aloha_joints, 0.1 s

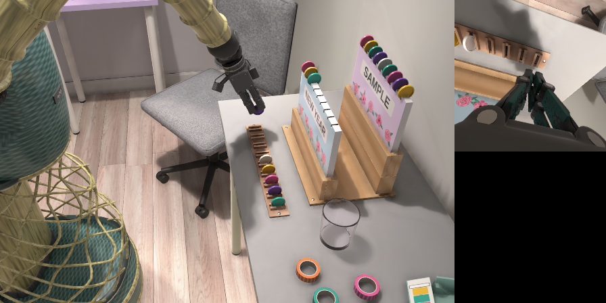R joints 136 -3 35 108 104 28 -98, 731 101 107, 39 6 -92, -17 99 0, 5. Torso joints 589. Camera 702 -958 874, -4 74 -67, 100 4 -2
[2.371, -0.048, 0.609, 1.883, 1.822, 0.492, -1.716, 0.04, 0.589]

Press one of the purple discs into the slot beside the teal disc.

[2.389, 0.037, 0.649, 1.868, 1.877, 0.560, -1.829, 0.00, 0.589]
